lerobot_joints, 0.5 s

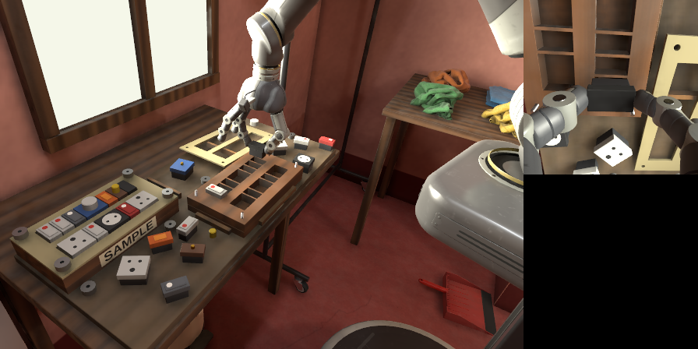R joints -25 35 -15 106 2 45 -27, 587 120 120, 3 1 -100, 96 29 3, 40, tips 0 -33 176, 30 94 176, 0 31 178, -30 94 176. Torso joints 768. Camera 4 662 566, 59 -57 -57, -66 -75 7
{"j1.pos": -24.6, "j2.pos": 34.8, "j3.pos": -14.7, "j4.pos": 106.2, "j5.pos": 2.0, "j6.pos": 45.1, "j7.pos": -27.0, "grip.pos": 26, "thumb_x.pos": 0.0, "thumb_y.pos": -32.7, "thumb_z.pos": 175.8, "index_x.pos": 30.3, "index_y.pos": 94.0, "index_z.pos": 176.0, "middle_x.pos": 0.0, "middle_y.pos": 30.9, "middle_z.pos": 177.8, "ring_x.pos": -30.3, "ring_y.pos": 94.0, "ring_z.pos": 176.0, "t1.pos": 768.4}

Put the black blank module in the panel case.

{"j1.pos": -23.7, "j2.pos": 35.6, "j3.pos": -14.8, "j4.pos": 105.8, "j5.pos": 2.2, "j6.pos": 44.5, "j7.pos": -27.5, "grip.pos": 17, "thumb_x.pos": 0.0, "thumb_y.pos": -20.6, "thumb_z.pos": 172.8, "index_x.pos": 30.3, "index_y.pos": 94.1, "index_z.pos": 175.9, "middle_x.pos": 0.0, "middle_y.pos": 11.8, "middle_z.pos": 171.9, "ring_x.pos": -30.3, "ring_y.pos": 94.1, "ring_z.pos": 175.9, "t1.pos": 768.4}
